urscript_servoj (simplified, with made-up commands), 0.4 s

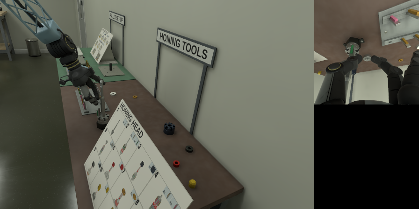R joints -6 21 -14 125 -39 20 -4, 646 -145 127, 28 -33 -90, 84 54 6, 23, tips 0 -24 176, 30 124 157, 0 22 178, -30 124 157. Torso joints 436. Camera 15 -759 580, 80 36 -48, 45 -89 9
servoj([-0.1131, 0.3609, -0.2528, 2.1832, -0.6739, 0.3443, -0.0629])
rq_move(216)
set_thumb([0.000, -0.024, 0.176])
set_index([0.030, 0.124, 0.157])
set_middle([0.000, 0.022, 0.178])
set_ring([-0.030, 0.124, 0.157])
set_torso([0.436])

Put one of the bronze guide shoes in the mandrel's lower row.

servoj([-0.0979, 0.4806, -0.1396, 2.0289, -0.6894, 0.3089, -0.2165])
rq_move(214)
set_thumb([0.000, -0.025, 0.175])
